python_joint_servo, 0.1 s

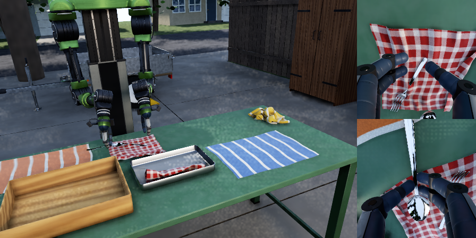R joints -15 6 102 -21 -74 -148, 547 -134 56, 0 0 -100, -95 30 0, 2, tips 0 -11 145, 12 9 147, -12 8 147. L joints -20 4 107 -11 -73 -164, 528 80 72, 0 0 -100, 100 -6 0, 26, tips 0 22 145, 12 -21 146, -12 -21 147. Torso joints 638. Base. Camera 1791 -231 673, -86 33 -39, 38 92 -5
right.servo_j([-0.267, 0.102, 1.784, -0.373, -1.291, -2.576])
right.gripper.move(0.002)
right.move_thumb(0.000, -0.011, 0.145)
right.move_index(0.012, 0.009, 0.147)
right.move_middle(-0.012, 0.008, 0.147)
left.servo_j([-0.351, 0.078, 1.860, -0.196, -1.266, -2.862])
left.gripper.move(0.026)
left.move_thumb(0.000, 0.022, 0.145)
left.move_index(0.012, -0.021, 0.146)
left.move_middle(-0.012, -0.021, 0.147)
torso.move(0.638)
base.move(0.000, 0.000, 0.000)

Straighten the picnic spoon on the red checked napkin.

right.servo_j([-0.192, 0.092, 1.791, -0.283, -1.238, -2.708])
right.gripper.move(0.000)
right.move_thumb(0.000, -0.005, 0.143)
right.move_index(0.012, 0.004, 0.144)
right.move_middle(-0.012, 0.003, 0.145)
left.servo_j([-0.419, 0.085, 1.821, -0.177, -1.223, -2.882])
left.move_index(0.012, -0.021, 0.147)
